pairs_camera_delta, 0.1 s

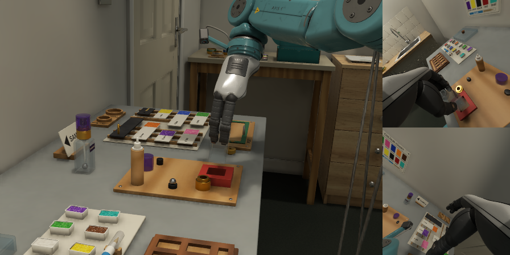R 32 -288 841, -4 96 29, -95 -12 29, 96, tips 15 -12 123, 21 106 124, 4 106 125. L 54 9 761, -11 91 40, 20 -37 91, 27, tips 15 -25 124, 24 -67 125, 6 -67 125. Camera 332, 4 -96 -29

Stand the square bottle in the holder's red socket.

L: position x=-1 y=+8 z=+0 rotation rx=+0.7 ry=-0.8 rz=+1.0 grip=-14 thumb thumb_x=+2 thumb_y=-19 thumb_z=-5 index index_x=-1 index_y=+9 index_z=-2 middle middle_x=+0 middle_y=+9 middle_z=-3
